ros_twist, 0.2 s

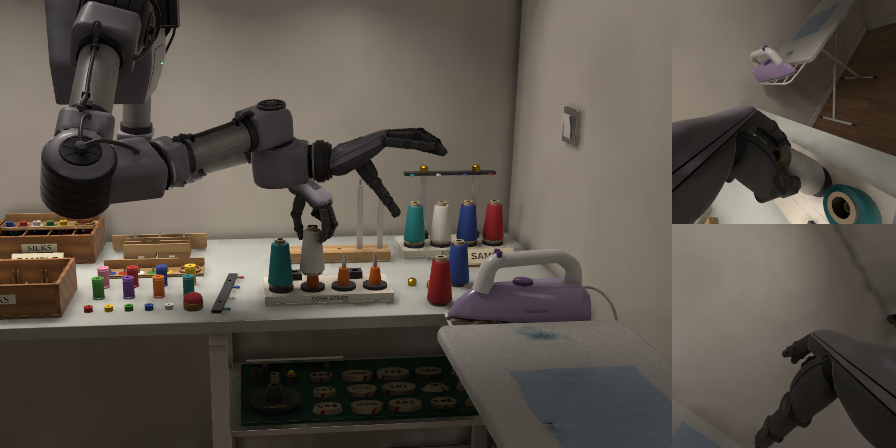R 506 -353 418, 80 -19 -57, 58 4 81, 96, tips 15 -12 123, 26 105 124, 5 106 125, -16 106 122, -40 102 103. L 391 251 157, -1 0 -100, -87 50 1, 36, tips 15 -20 124, 23 -71 125, 5 -71 125, -12 -43 55, -28 -40 50. Base. Camera 241 -1645 704, 10 96 -26, 99 -11 1

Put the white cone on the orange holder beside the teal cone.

right_twist: {linear: {x: 0.000, y: 0.000, z: 0.000}, angular: {x: 0.00, y: 0.00, z: 0.00}}
right_gripper: {position: 0.096}
right_thumb: {thumb_x: 0.000, thumb_y: 0.000, thumb_z: 0.000}
right_index: {index_x: 0.000, index_y: 0.000, index_z: 0.000}
right_middle: {middle_x: 0.000, middle_y: 0.000, middle_z: 0.000}
right_ring: {ring_x: 0.000, ring_y: 0.000, ring_z: 0.000}
right_little: {little_x: 0.000, little_y: 0.000, little_z: 0.000}
left_twist: {linear: {x: 0.000, y: 0.001, z: -0.090}, angular: {x: 0.00, y: 0.00, z: 0.00}}
left_gripper: {position: 0.022}
left_thumb: {thumb_x: 0.000, thumb_y: 0.000, thumb_z: 0.000}
left_index: {index_x: 0.000, index_y: 0.000, index_z: 0.000}
left_middle: {middle_x: 0.000, middle_y: 0.000, middle_z: 0.000}
left_ring: {ring_x: 0.000, ring_y: 0.000, ring_z: 0.000}
left_little: {little_x: 0.000, little_y: 0.000, little_z: 0.000}
cmd_vel: {linear: {x: 0.000, y: 0.000}, angular: {z: 0.00}}
